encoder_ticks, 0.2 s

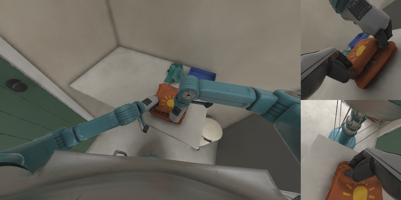R joints 70 33 -86 115 71 -87 -57, 362 -130 914, 39 -35 -85, -64 56 -53, 2, tips 17 41 123, 22 57 125, 5 57 125. L joints 27 28 -60 123 1 -59 39, 404 3 914, 28 -20 -94, -77 54 -34, 2, tips 13 -41 122, 19 -58 125, 5 -59 126. Torso joints 359. Base. Head 5 56. Camera 122 6 1403, 56 4 -83, 8 -100 0
2842,2422,1070,3360,2858,1053,1398,2,17,41,123,22,57,125,5,57,125,2351,2370,1365,3451,2058,1374,2491,2,13,-41,122,19,-58,125,5,-59,126,359,0,0,2048,2100,2687

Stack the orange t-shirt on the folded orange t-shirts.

2840,2421,1068,3363,2855,1052,1403,0,19,67,110,20,39,116,5,47,120,2347,2372,1365,3453,2056,1376,2492,0,19,-65,111,20,-38,116,5,-47,120,359,0,0,2048,2099,2687
